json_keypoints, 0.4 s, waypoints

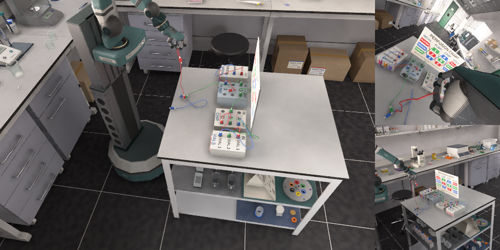R 437 24 375, 0 0 -100, 100 2 0, 0, tips 17 37 106, 23 48 107, 7 45 63. Base. Camera 1007 -1030 1173, -30 58 -76, 91 41 -5
{"arm": {"points": [437.1, 23.9, 495.4, 427.2, 23.9, 375.4, 447.2, 24.3, 375.4], "thumb": [17.5, 37.1, 105.7], "index": [22.8, 47.9, 106.7], "middle": [6.7, 44.6, 62.9]}, "base": [0.0, 0.0, 0.000]}

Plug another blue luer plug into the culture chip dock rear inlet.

{"arm": {"points": [437.6, 25.0, 495.2, 427.4, 24.6, 375.2, 447.9, 25.0, 375.2], "thumb": [18.8, 42.3, 103.7], "index": [21.0, 43.9, 104.2], "middle": [6.7, 44.4, 63.0]}, "base": [0.1, 0.0, -0.001]}
